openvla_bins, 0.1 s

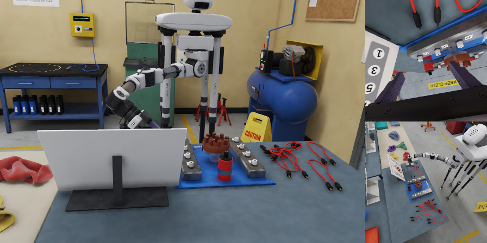R -98 64 1172, 74 67 7, 20 -32 93, 95. Base. Camera 605, 4 -94 -33

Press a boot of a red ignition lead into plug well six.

127 146 134 128 128 128 143 128 128 128
